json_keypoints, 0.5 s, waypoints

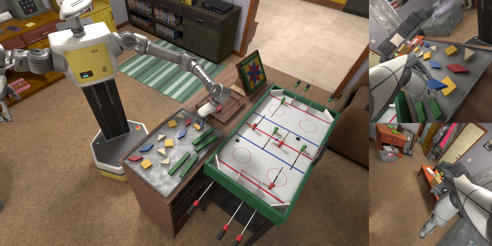R 375 -368 437, -1 0 -100, 91 -42 0, 104, tips 9 -10 133, 25 112 135, 7 113 135, -11 113 131. L 571 478 87, 0 -1 -100, -3 100 -1, 19, tips 15 -26 134, 17 -74 136, 7 -48 70, -11 -45 62. Base. Camera 1293 -21 1129, -56 30 -77, 46 89 0
{"right": {"points": [375.9, -367.5, 556.9, 319.2, -341.5, 437.2, 431.4, -393.5, 436.6], "thumb": [8.8, -10.0, 133.1], "index": [24.9, 112.3, 134.9], "middle": [6.5, 112.7, 135.3], "ring": [-11.4, 113.1, 131.3]}, "left": {"points": [571.4, 479.2, 207.3, 570.7, 496.8, 87.0, 572.0, 458.2, 87.6], "thumb": [14.6, -26.2, 134.1], "index": [16.5, -73.6, 135.6], "middle": [7.0, -48.4, 70.0], "ring": [-10.8, -44.9, 62.2]}, "base": [0.0, 0.0, 0.000]}

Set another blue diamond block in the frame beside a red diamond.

{"right": {"points": [376.4, -367.2, 556.9, 319.6, -341.1, 437.3, 431.9, -393.1, 436.6]}, "left": {"points": [514.4, 666.5, 196.4, 509.9, 676.3, 76.3, 519.9, 655.2, 76.5], "thumb": [14.5, -32.7, 132.7], "index": [16.5, -67.7, 133.9], "middle": [7.0, -47.9, 70.3], "ring": [-10.8, -45.9, 62.2]}, "base": [0.0, -0.1, 0.000]}
